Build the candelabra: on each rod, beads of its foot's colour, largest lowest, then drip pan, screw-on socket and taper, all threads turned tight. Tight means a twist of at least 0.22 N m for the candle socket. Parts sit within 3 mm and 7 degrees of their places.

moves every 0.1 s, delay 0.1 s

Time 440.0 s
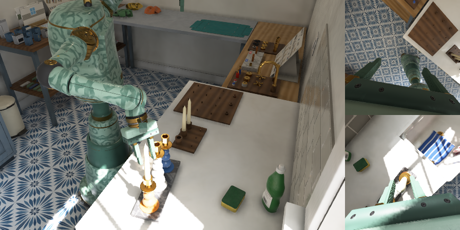C536 R479665420520593469417500445040e399605459 L513611678501600500502500400110e448572706

hold
hold
hold
R494497509
R488494519
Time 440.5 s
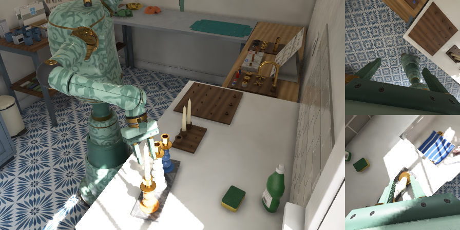C536 R478665421520593469416500445040e398604459 L513611678501600500502500400110e448572706

R483493530
R483495539500499500494
R494503545501494500500
R507512548501488500500
R514517548501485500500
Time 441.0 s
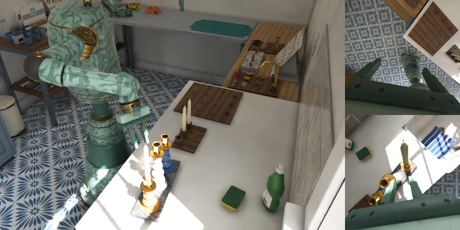C536 R474665443524592470422500438034e390599461 L512611678501600500502500400110e448572706

R515518548501485500500
R515517549501486500500
R515517549500486500500
R515517548500486500500
R516517548501486500500
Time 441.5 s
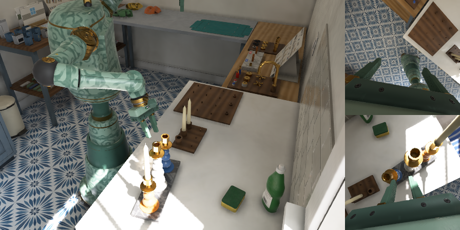C536 R483675469531592478442500419034e399604459 L513611678501600500502500400110e448572706

R515518548501486500500
R515518548500487500500
R515517548500487500500
R515517548500486500500
R514517548500486500500
